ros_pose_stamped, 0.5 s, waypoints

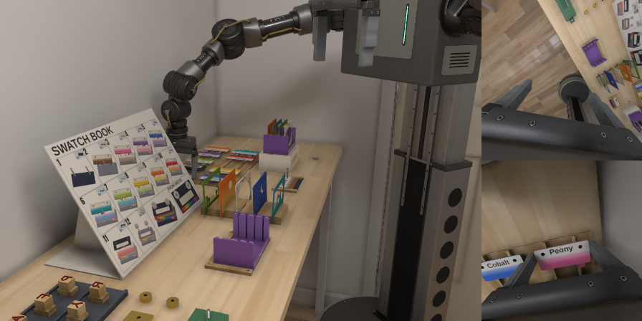R 612 -364 25, 0 0 -100, 70 -71 0, 100. L 551 350 440, 0 0 -100, 0 -100 0, 110. Base. Camera 1027 947 494, -42 -86 -30, -90 44 0
right_pose: {position: {x: 0.6116, y: -0.3639, z: 0.0247}, orientation: {x: 0.925, y: 0.380, z: -0.001, w: 0.000}}
right_gripper: {position: 0.0997}
left_pose: {position: {x: 0.5509, y: 0.3497, z: 0.4396}, orientation: {x: 1.000, y: 0.000, z: 0.000, w: 0.000}}
left_gripper: {position: 0.1100}
base: {forward: 0.0000, left: 0.0000, turn_left: 0.000}

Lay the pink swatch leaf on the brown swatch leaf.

right_pose: {position: {x: 0.5740, y: -0.3381, z: 0.0631}, orientation: {x: 0.961, y: 0.277, z: -0.001, w: 0.001}}
right_gripper: {position: 0.0967}
left_pose: {position: {x: 0.5508, y: 0.3499, z: 0.4395}, orientation: {x: 1.000, y: 0.000, z: 0.000, w: 0.000}}
